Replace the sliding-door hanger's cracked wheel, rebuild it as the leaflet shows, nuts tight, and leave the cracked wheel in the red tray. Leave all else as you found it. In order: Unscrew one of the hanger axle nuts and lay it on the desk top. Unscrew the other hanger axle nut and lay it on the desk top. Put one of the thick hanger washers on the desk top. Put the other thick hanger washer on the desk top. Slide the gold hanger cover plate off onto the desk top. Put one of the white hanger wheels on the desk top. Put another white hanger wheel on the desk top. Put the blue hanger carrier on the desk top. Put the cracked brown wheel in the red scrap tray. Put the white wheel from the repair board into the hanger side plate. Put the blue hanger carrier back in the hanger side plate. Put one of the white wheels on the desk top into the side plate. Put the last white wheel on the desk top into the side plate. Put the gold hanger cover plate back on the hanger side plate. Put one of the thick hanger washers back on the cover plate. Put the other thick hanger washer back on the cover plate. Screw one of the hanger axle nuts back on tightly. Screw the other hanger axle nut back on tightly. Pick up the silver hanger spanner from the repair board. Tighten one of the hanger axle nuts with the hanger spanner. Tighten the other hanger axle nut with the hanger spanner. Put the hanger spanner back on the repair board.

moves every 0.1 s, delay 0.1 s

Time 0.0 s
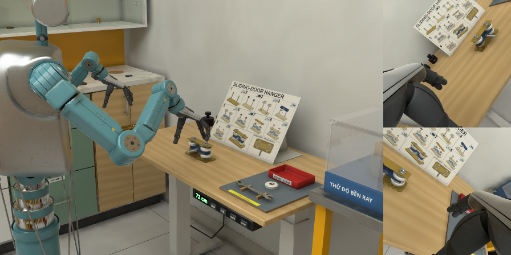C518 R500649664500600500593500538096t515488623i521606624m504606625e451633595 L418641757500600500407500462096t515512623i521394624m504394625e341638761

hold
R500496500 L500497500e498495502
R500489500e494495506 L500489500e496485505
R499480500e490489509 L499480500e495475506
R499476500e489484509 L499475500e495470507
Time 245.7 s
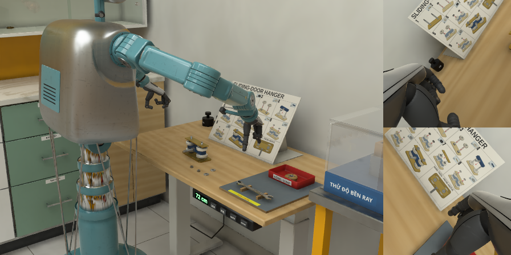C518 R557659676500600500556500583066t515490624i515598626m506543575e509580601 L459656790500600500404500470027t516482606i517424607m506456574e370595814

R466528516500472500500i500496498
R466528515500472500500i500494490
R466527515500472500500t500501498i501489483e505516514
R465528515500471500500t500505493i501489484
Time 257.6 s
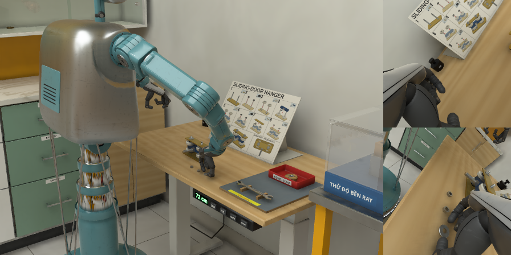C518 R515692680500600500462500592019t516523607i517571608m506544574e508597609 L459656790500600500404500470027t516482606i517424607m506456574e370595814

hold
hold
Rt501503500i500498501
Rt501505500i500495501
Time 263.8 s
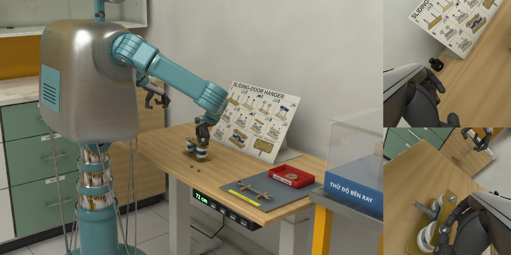C518 R512675721500600500462500592008t518531607i518562608m506545563e517601633 L459656790500600500404500470027t516482606i517424607m506456574e370594814

Rt499493500i499507500m500499504
Ri499507500m500499506
Rm500500507
Rm500500506
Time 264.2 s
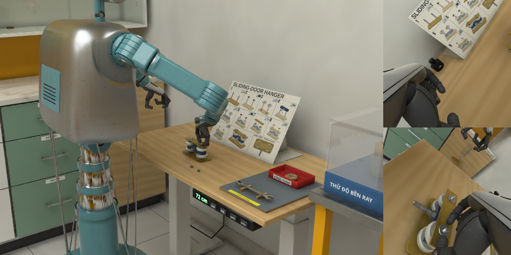C518 R512675721500600500462500592017t517524607i517568608m506544566e517601633 L459656790500600500404500470027t516482606i517424607m506456574e370594814

Rm500500505
R499493498m500500504
R497479494
R493475484500502500500m500500501
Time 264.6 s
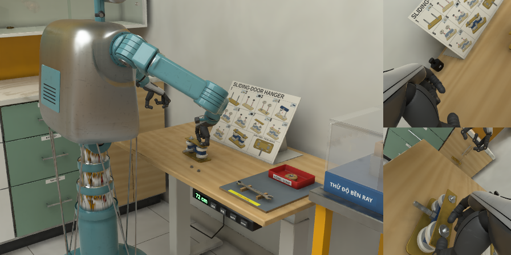C518 R512674720500600500462500592019t517523607i517570608m506544573e517601632 L459656790500600500404500470027t516482606i517424607m506456574e370595814

R486485470500504500500
R481496461500504500500
R479501457500504501500
R482511464500504501500
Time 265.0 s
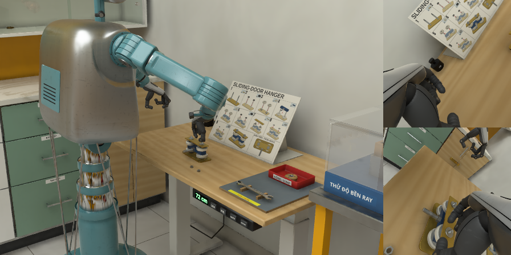C518 R507667709501600500466500594019t517523607i517570608m506544574e516595620 L459656790500600500404500470027t516482606i517424607m506456574e370594814

R488527477
R494540489500501500500
R498546496e498518511
R499537499
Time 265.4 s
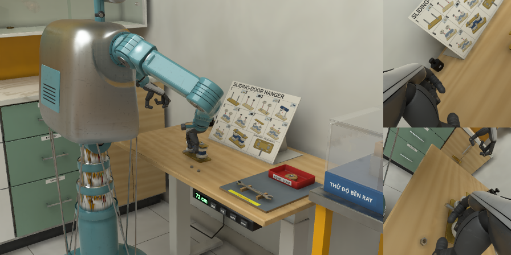C518 R501677698500600500470500595019t517523607i517570608m506544574e511596612 L459656790500600500404500470027t516482606i517424607m506456574e370594814

R500518500
hold
hold
hold
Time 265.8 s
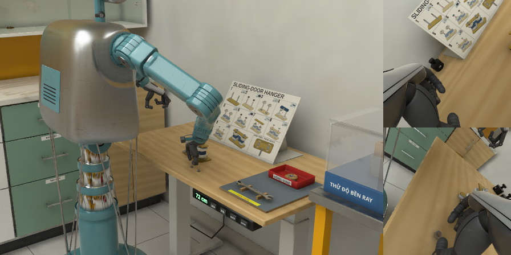C518 R501687698500600500470500595019t517523607i517570608m506544574e511600615 L459656790500600500404500470027t516482606i517424607m506456574e370595814

R501506499499502500500t501505500i501495500
R502513499499503500500
R501514500
R500512500t500503500
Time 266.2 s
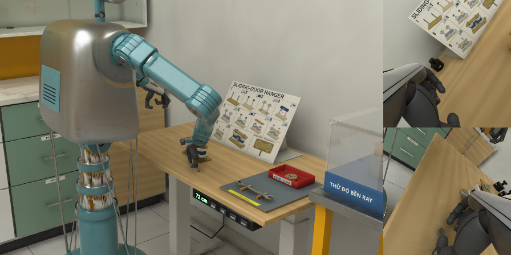C518 R501690698500600499473500596013t518527607i518566608m506544574e511601616 L459656790500600500404500470027t516482606i517424607m506456574e370595814

R500507500t500499499i500498499
Rt499501498i500496498m500500497
Rt500499500i499500500m500500501
Rt500501500i500499500m500499500
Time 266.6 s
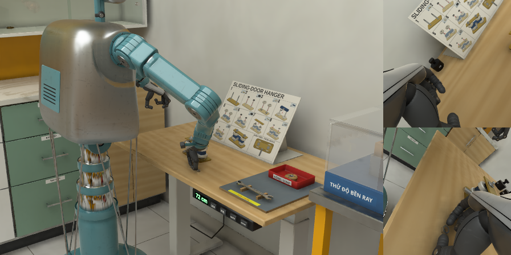C518 R501692698500600500472500596010t517528606i518563607m506544572e510603617 L459656790500600500404500470027t516482606i517424607m506456574e370595814

Ri499502501m500500502
Rt500502500i500498501
Rt500505500i500496501
hold
Rt500504500i500495500
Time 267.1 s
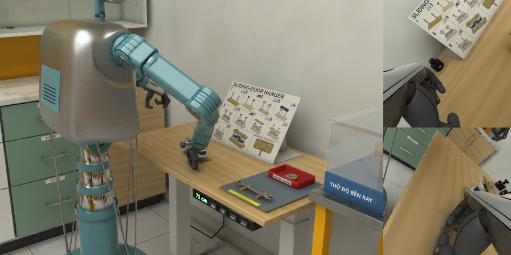C518 R501692698500600500472500596006t517531606i518561608m506544574e510603617 L459656790500600500404500470027t516482606i517424607m506456574e370595814

Ri500495500
Rt500502500i501495500
Rt500499499i500499499
Rt501501498i501498498m500500498
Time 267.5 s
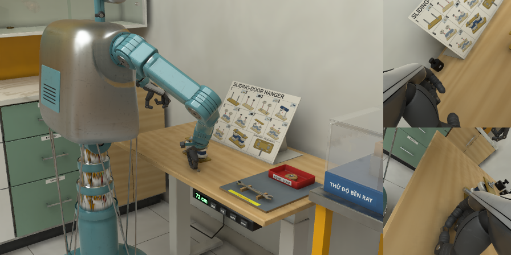C518 R501692698500600500472500596002t517533607i518558608m506544574e510603617 L459656790500600500404500470027t516482606i517424607m506456574e370595814

Rt501504497i501496497m500500497
Rm500500497
Rt500505498i500495498m500500497
R499497500t500504499m500500497
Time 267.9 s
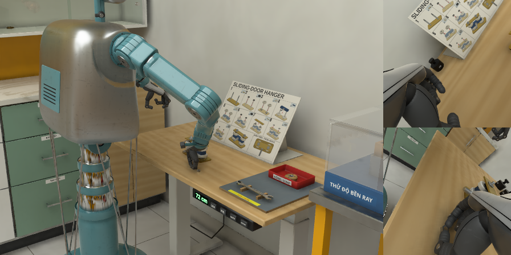C518 R501692698500600500472500596002t518534605i519558607m507544571e510603617 L459656790500600500404500470027t516482606i517424607m506456574e370595814

R500493500i501494498m500500497
R501487500t500504498m500500497
R501483500
R500487500m500500497
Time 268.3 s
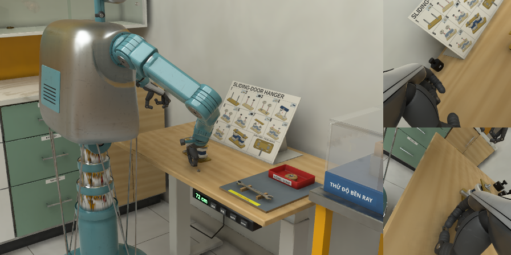C518 R501688698500600500472500596002t518534606i519557608m507544568e511601616 L459656790500600500404500470027t516482606i517424607m506456574e370595814

hold
Rm500500497
hold
hold
Rm500501498
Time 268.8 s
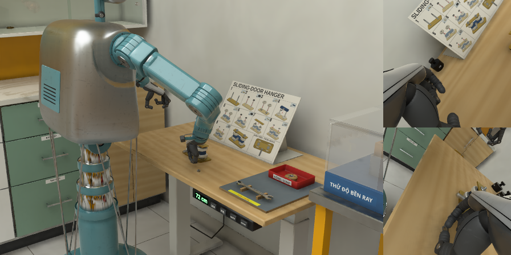C518 R501686698500600500472501596002t518534606i519557608m507544564e511600615 L459656790500600500404500470027t516482606i517424607m506456574e370595814

R500490501
R500471501
R500459504500496500500
R500459510500487500500
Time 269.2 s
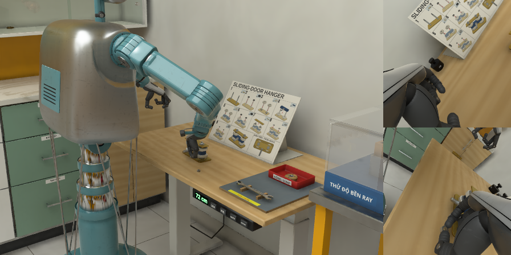C518 R502678698500600500472500596002t518534606i519557608m507545562e511597613 L459656790500600500404500470027t516482606i517424607m506456574e370595814

R499470517500476501500
R499485524500467501500
R499495528500462501500
R499499530500460500500
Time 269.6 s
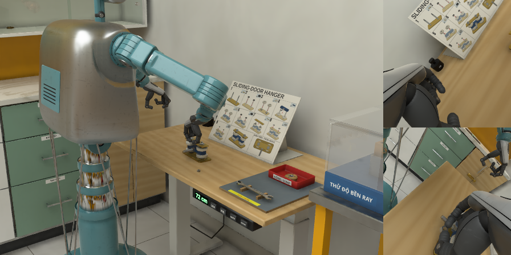C518 R501668706500600500438500579002t518534606i519557608m507545562e516594620 L459656790500600500404500470027t516482606i517424607m506456574e370595814

R498500530500460500500
R499500530500460500500
R499500529500461500500e502503564
R499500529500461500500
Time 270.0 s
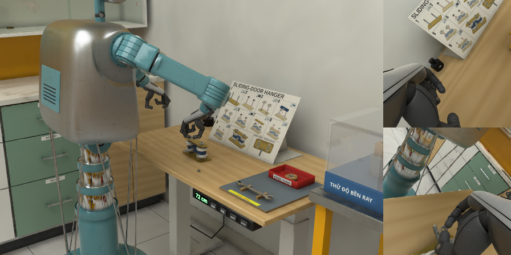C518 R500668719499600500405499531002t518534606i519557608m507545562e520600644 L459656790500600500404500470027t516482606i517424607m506456574e370595814

R499500529500460499500
R499500529500460499500
R499500529500461499500
R499501529500461499500
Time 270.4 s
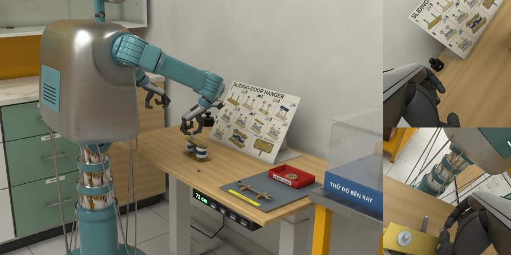C518 R500668731499600500404499473002t518534606i519557608m507545562e516599672 L459656790500600500404500470027t516482606i517424607m506456574e370595814

R499500522500469499500
R499500511500484499500
hold
hold
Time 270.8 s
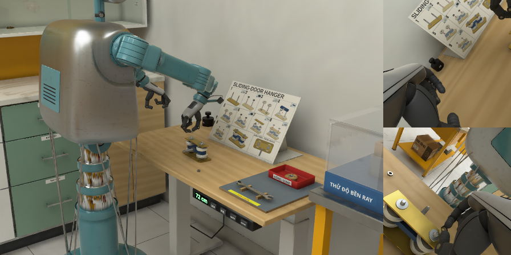C518 R499668738499600500419499441002t518534606i519557608m507545562e506597692 L459656790500600500404500470027t516482606i517424607m506456574e370595814

hold
hold
hold
R500501500
hold
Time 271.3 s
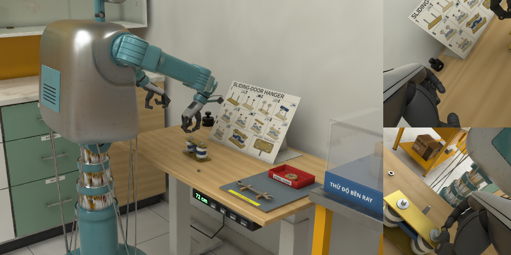C518 R499668738500600500419500441002t518534606i519557608m507545562e506597692 L459656790500600500404500470027t516482606i517424607m506456574e370595814

hold
hold
R499507500
R498513501
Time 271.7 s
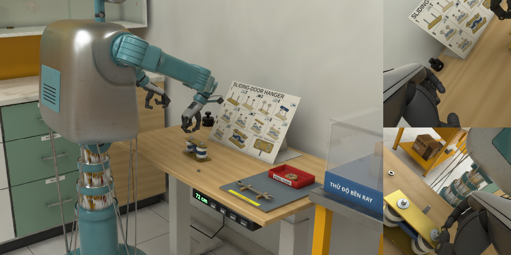C518 R499668738500600500419500441002t518534606i519557608m507545562e505597692 L459656790500600500404500470027t516482606i517424607m506456574e370595814

R498512501
R499508500
hold
Rt500506498i501493496
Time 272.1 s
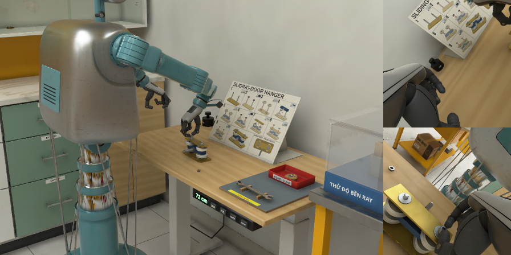C518 R499672739500600500419500441002t518534606i519557608m507545562e503599693 L459656790500600500404500470027t516482606i517424607m506456574e370595814

hold
hold
R501502501500524500500e512501484
R502502501500548500500t500505498i501494497
R503502501500558500500
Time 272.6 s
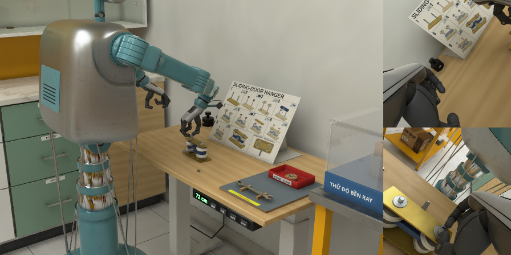C518 R499673739500600500408500461002t518534606i518557608m507545562e505599691 L459656790500600500404500470027t516482606i517424607m506456574e370595814

R503502501500558500500
R503502500500558500500t501504498e519507442
R503502499500558501500
R503502499501555501500
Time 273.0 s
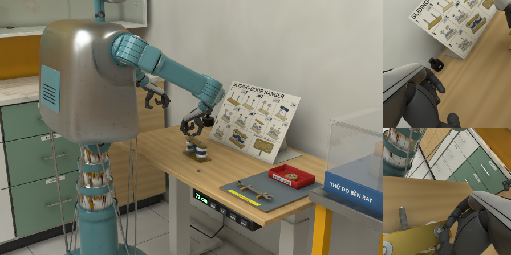C518 R500673739501600499410501543002t518534606i518557608m507545562e515603669 L459656790500600500404500470027t516482606i517424607m506456574e370595814

R502502498501551501500i501495498
R501502498501548501500e493516462
R501502498500546501500e483527468
R500502498500546500500
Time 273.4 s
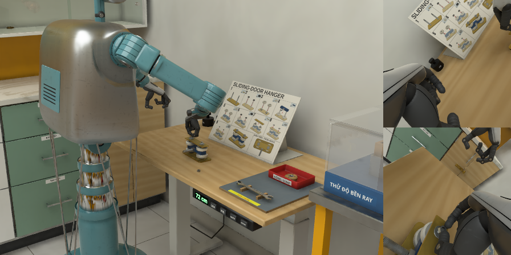C518 R501673739500600499461501592002t518534606i519557608m507545562e516606650 L459656790500600500404500470027t516482606i517424607m506456574e370595814

R500502498500549500500
R499502498501552500500
R499502498501555499500
R499502498500557499500
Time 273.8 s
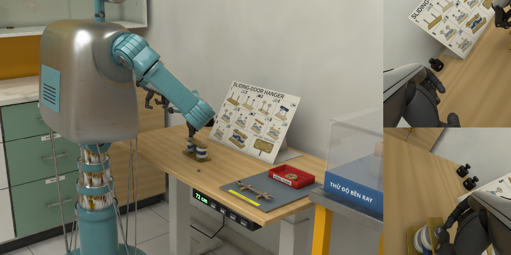C518 R501673738500600499532501595002t518534606i519557608m507545562e507618643 L459656790500600500404500470027t516482606i517424607m506456574e370595814

R499502498500558500500
R498502498500559500500
R498502499500559499500e458520544
R498502499499558499500
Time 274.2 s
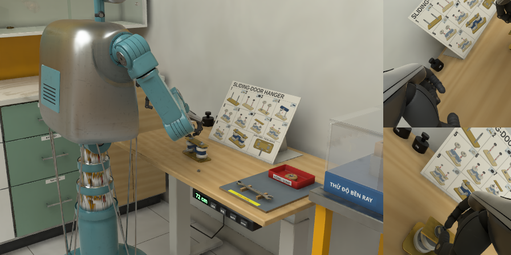C518 R501673737499600500592501539002t518534606i519557608m507545562e489632652 L459656790500600500404500470027t516482606i517424607m506456574e370595814

R498502500499540499500
R499502500499517499500
hold
hold
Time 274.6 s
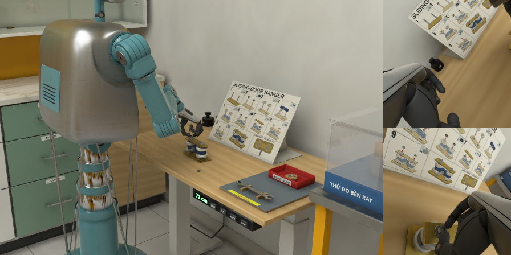C518 R500673737500600500600500494002t518534606i519557608m507545562e478635665 L459656790500600500404500470027t516482606i517424607m506456574e370595814

Rt500504499i501496498
Rt500501499i500498499
Rt500499500i500501500
hold
Rt500497500i500502500
R500501500t500497501i500503500
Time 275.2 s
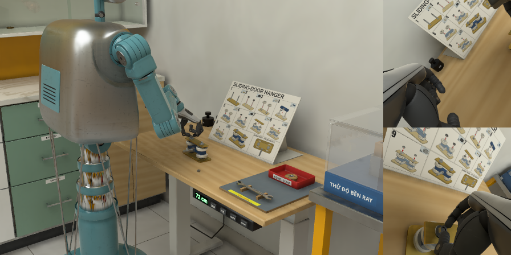C518 R500673737500600499600500494003t518533606i519558608m507545562e478635665 L459656790500600500404500470027t516482606i517424607m506456574e370595814

Rt500495501i499504500
Rt500498500i499505500m500499503
R500500500500499500500t500500499m500498507
R501501502500481500500t500502500i500502500m500499509
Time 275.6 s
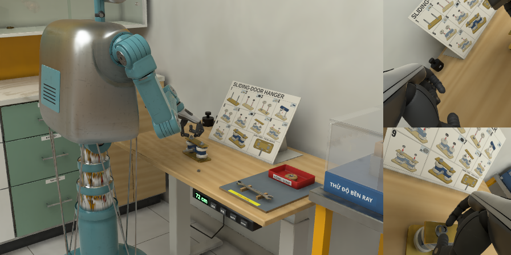C518 R500673737500600499600500494010t518529607i518563608m507544564e478635665 L459656790500600500404500470027t516482606i517424607m506456574e370595814

R501502503500458500500m500499507e530494465
R501502502500445501500m500501505
R501501501500441501500
R500500502501441501500e543472462
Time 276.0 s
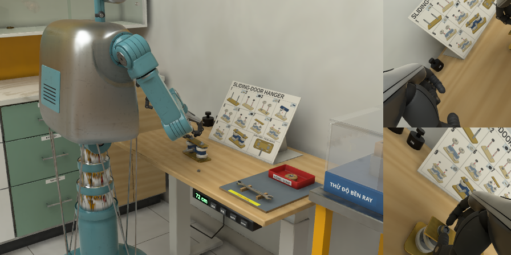C518 R501674738500600499585501552008t518530607i518564608m507543573e488632654 L459656790500600500404500470027t516482606i517424607m506456574e370595814

R500499502501441501500
R500499501501443501500m500500501
R500500501501446502500
R501500501500450502500
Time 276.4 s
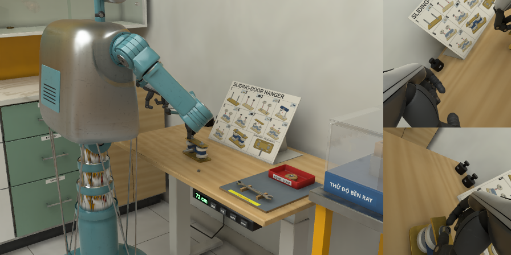C518 R500674738501600499517501598008t518531607i518564608m507544574e505620643 L459656790500600500404500470027t516482606i517424607m506456574e370595814

R501499501501454501500
R501499501501456501500
R500499502500456501500
R499499502500454501500
